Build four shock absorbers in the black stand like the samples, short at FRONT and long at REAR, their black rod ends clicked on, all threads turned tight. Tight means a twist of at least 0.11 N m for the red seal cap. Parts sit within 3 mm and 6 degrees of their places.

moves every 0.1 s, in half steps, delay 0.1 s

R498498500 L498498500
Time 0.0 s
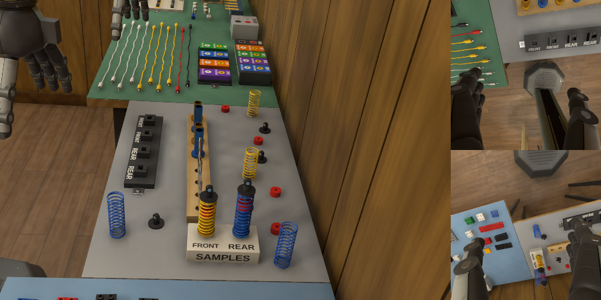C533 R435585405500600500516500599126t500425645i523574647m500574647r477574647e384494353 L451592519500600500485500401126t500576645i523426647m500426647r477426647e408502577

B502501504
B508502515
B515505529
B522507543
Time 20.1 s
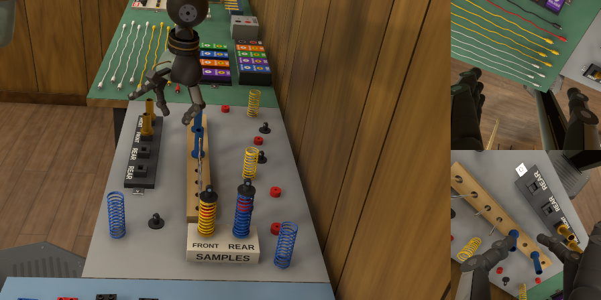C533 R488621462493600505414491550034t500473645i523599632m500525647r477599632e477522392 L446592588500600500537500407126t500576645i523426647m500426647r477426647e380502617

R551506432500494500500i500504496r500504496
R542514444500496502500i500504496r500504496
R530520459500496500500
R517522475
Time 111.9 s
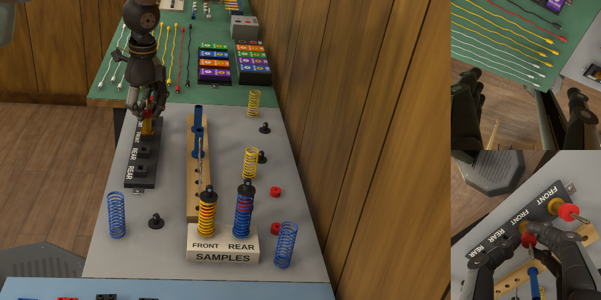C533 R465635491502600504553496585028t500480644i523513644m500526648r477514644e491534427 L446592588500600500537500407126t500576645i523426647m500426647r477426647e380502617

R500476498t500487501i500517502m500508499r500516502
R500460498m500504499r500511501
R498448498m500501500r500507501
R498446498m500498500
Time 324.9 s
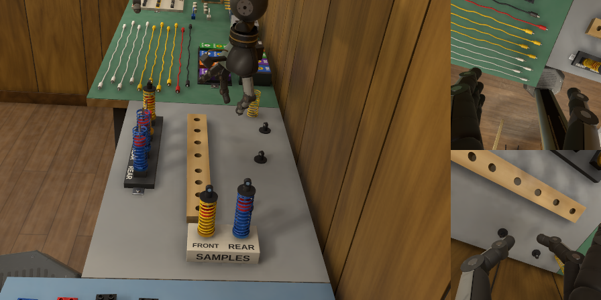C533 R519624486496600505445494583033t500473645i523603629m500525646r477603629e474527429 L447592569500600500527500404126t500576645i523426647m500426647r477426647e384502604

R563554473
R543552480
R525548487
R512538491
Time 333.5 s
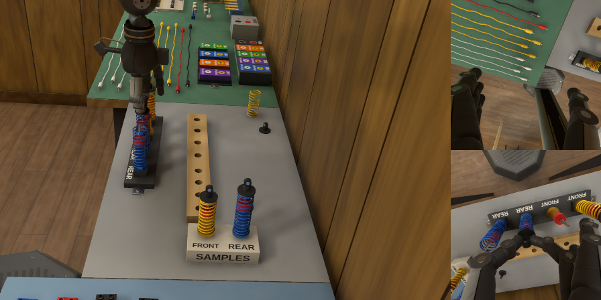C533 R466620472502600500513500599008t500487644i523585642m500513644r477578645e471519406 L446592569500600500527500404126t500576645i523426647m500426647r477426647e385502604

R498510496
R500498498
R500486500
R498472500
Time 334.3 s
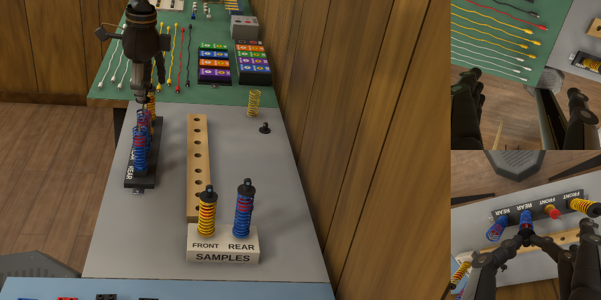C533 R467612473501600500513500599009t500487645i523585642m500513646r477578645e469514404 L446592569500600500527500404126t500576645i523426647m500426647r477426647e384502604

R500476498
R500486498
hold
hold
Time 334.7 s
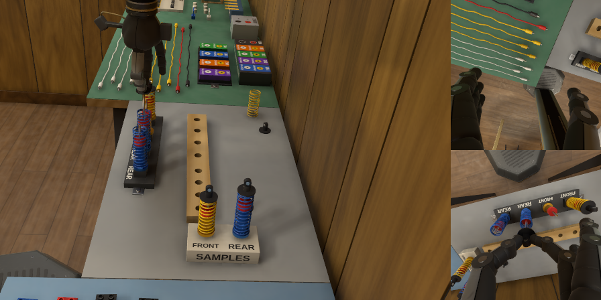C533 R467607473501600500513500599009t500487645i523585642m500513646r477578645e468511403 L447592569500600500527500404126t500576645i523426647m500426647r477426647e385502604

Rm500490496
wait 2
R498510498
R498522498
R496534498
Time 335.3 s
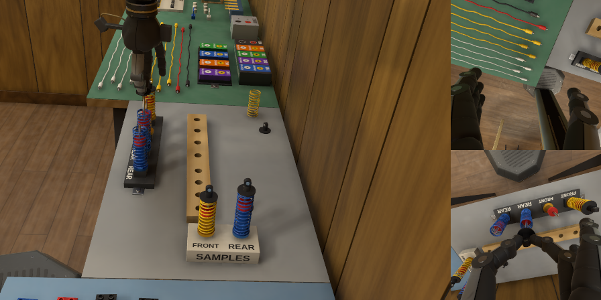C533 R467610473501600500513500599008t500487645i523585642m500513646r477578645e469512404 L447592569500600500527500404126t500576645i523426647m500426647r477426647e385502604

R496540498
R496538498
R496530498
R496520500
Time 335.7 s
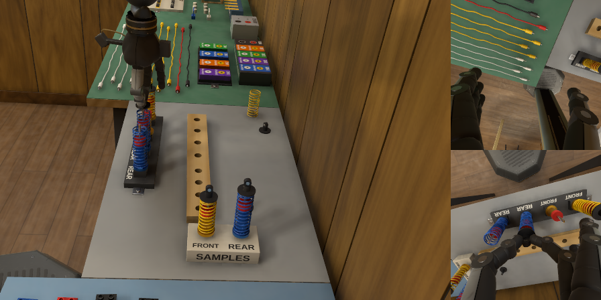C533 R467618473501600500513500599008t500487645i523585642m500513646r477578645e471517405 L447592569500600500527500404126t500576645i523426647m500426647r477426647e385502604

R496514498
R498506498
hold
hold
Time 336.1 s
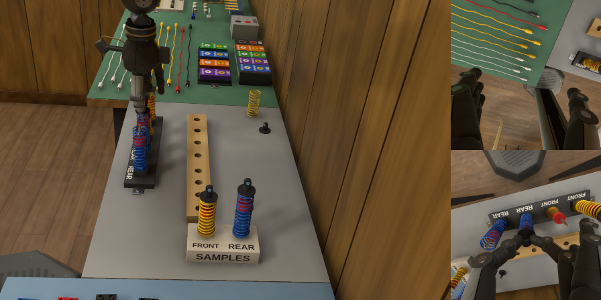C533 R466620473501600500513500599008t500487645i523585642m500513646r477578645e471519406 L447592569500600500527500404126t500576645i523426647m500426647r477426647e384502604

R498500498t500503499m500495498
Rt500501500m500499500
Rt500499500m500501500
hold
Rt500499500m500501500
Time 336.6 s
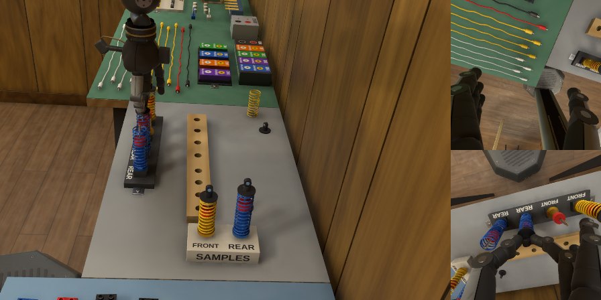C533 R466620473501600500513500599011t500486645i523585642m500515646r477578645e471519406 L447592569500600500527500404126t500576645i523426647m500426647r477426647e384502604

Rt500498500i500501499m500501500r500502499
Rt500493500i500503498m500505500r500505498
R498496498t500490499i500510493m500511500r500514493
R498480498t500489499i500511492m500513500r500515492e494484498
R504464496i500511492m500508501r500513492e490474492
R523456483t500496500i500509493m500502500r500512491
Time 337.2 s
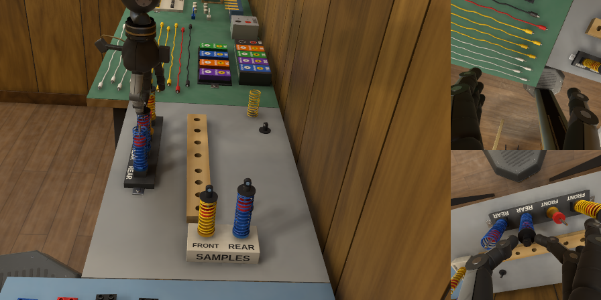C533 R466618473501600500513500599028t500478645i523592637m500523646r477589639e471517405 L447592569500600500527500404126t500576645i523426647m500426647r477426647e384502604

R547460468i500507495r500509493
R574480449502500500500r500507494
R593502438i500502498m500499500
R601518431502500500500e492518452
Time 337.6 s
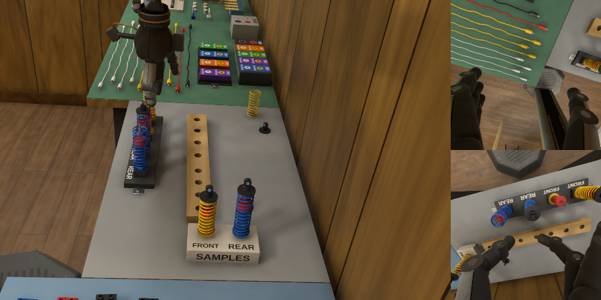C533 R479611465501600501513499599034t500474645i523601631m500526646r477601630e467515394 L446592569500600500527500404126t500576645i523426647m500426647r477426647e385502604

R599524433504500500500i500502498r500501499e494520464
R597530434i500503497e497522470
R593538436502500498500
R593548438502500498500
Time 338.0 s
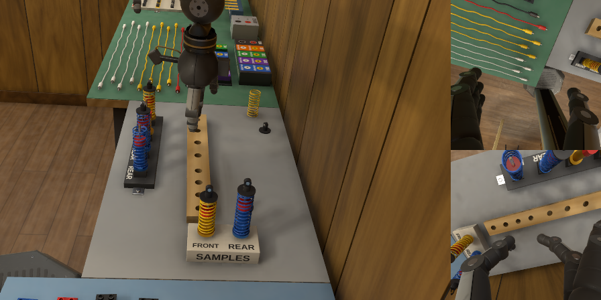C533 R500617450500600503513497599034t500474645i523600632m500525646r477602629e466520387 L447592568500600500527500404126t500576645i523426647m500426647r477426647e384502604

R587554442504500498500i500504496
R576560449e514552501
R560564457
R541564472
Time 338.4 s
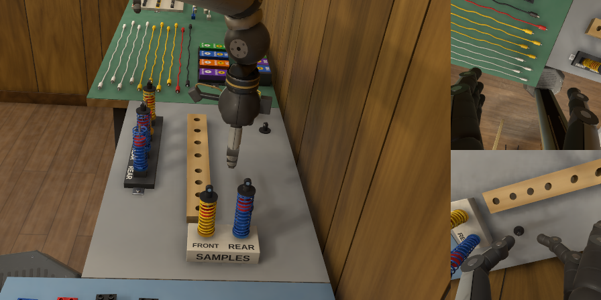C533 R519630438500600505513495599034t500474645i523600631m500525646r477602629e469530387 L447592568500600500527500404126t500576645i523426647m500426647r477426647e384502604

R525556485502500498500
R512542491
R502526496
R498514500
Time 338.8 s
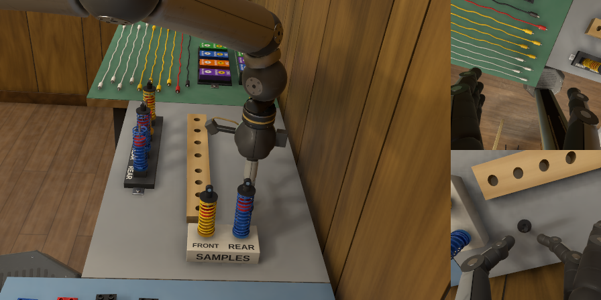C533 R524641434500600506513494599034t500474645i523600631m500525646r477602629e471536389 L447592568500600500527500404126t500576645i523426647m500426647r477426647e384502604

hold
R498498500
hold
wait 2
R498510500t500503500i500503498m500497500
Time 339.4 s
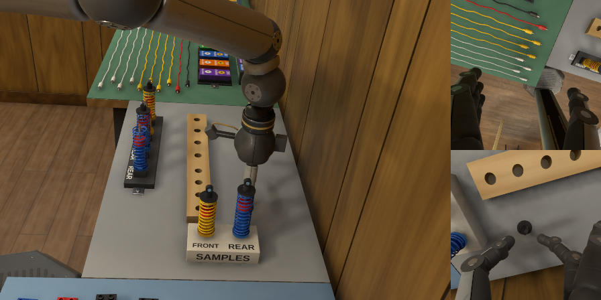C533 R524642435501600506512494599034t500474645i523600631m500525646r477602629e471536389 L447592568500600500527500404126t500576645i523426647m500426647r477426647e384502604

R500524500t500505500m500496500
R500532500m500496500
R498532502t500504500m500496500
R498526502t500504500m500496500
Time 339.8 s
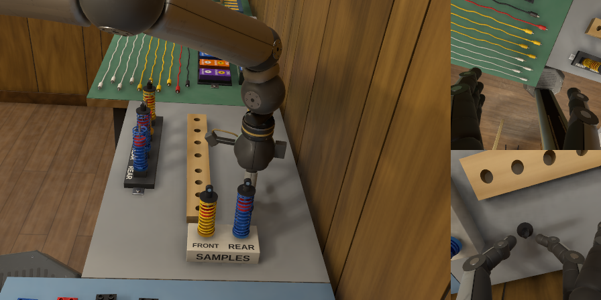C533 R524648435501600506513494599026t500478645i523602629m500521646r477602629e472540391 L447592568500600500527500404126t500576645i523426647m500426647r477426647e384502604

R498516500t500504500m500496500
R498508498t500504500m500496500e502516502
R498504498t500504500m500496500e502518498
Rt500504500m500496500
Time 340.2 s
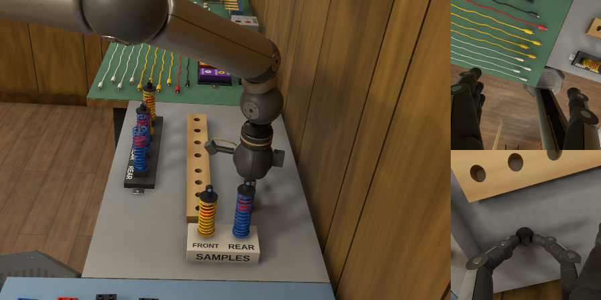C533 R524651435501600506512494599019t500481645i523603629m500518646r477602629e472542391 L447592568500600500527500404126t500576645i523426647m500426647r477426647e384502604

Rt500504500m500496500
Rt500504500m500496500
R498494500t500504500m500496500
R496482500500496500500t500501499m500498499
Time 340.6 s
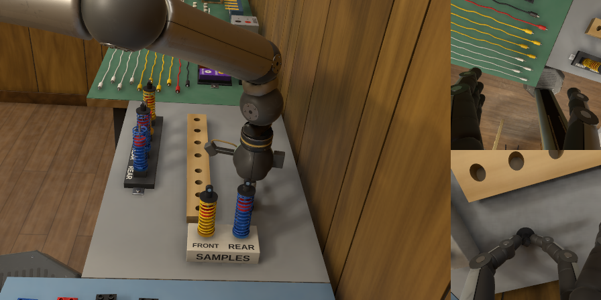C533 R524651435501600506513494599011t500485645i523603629m500514647r477602629e472543390 L447592568500600500527500404126t500576645i523426647m500426647r477426647e384502604

R496464500500488500500t500503498i500497503m500493497r500498502
R488444503500474500500t500505498i500494505m500490496r500495504
R480428507500458500500r500494505
R466420512500440500500t500506498i500494505m500492497r500494505
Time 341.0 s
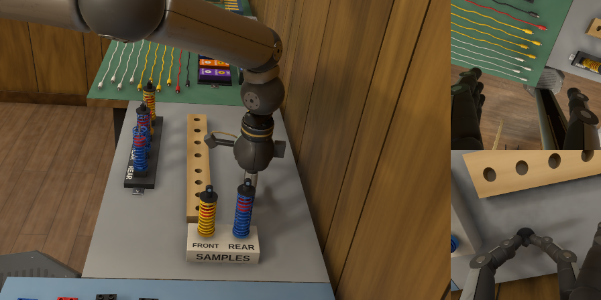C533 R523642435500600506498494600009t500485645i523599632m500512646r477599632e470537388 L447592568500600500527500404126t500576645i523426647m500426647r477426647e384502604

R453422516500428500500i500494505r500494505e488442493
R445432519500422500500i500493505r500493505e488446497
R443444521500422500500i500493505r500493504e488454497
R439454521500424500500r500493504e490462500
